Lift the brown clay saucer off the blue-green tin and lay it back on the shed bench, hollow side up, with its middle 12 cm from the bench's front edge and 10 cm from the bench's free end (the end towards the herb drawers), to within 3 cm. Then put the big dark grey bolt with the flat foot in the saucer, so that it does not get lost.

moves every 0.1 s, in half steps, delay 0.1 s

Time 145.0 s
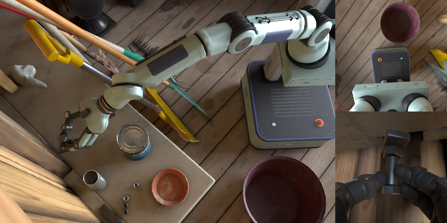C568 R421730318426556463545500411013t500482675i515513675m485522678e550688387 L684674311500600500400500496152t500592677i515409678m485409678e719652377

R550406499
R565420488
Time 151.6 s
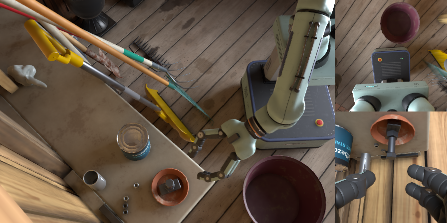C568 R523720295427557463545499411046t500465676i515533678m485534678e598643398 L684674311500600500400500496152t500592677i515409678m485409678e719652377

hold
hold
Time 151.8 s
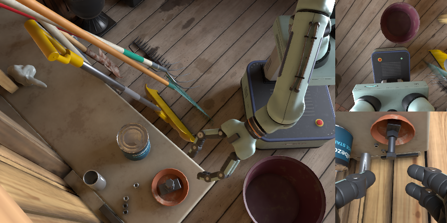C568 R523720295427557463545499411046t500465676i515533678m485534678e598643398 L684674311500600500400500496152t500592677i515409678m485409678e719652377

hold
hold
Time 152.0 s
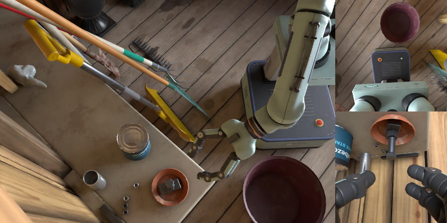C568 R523720295427557463545499411046t500465676i515533678m485534678e598643398 L684674311500600500400500496152t500592677i515409678m485409678e719652377

done
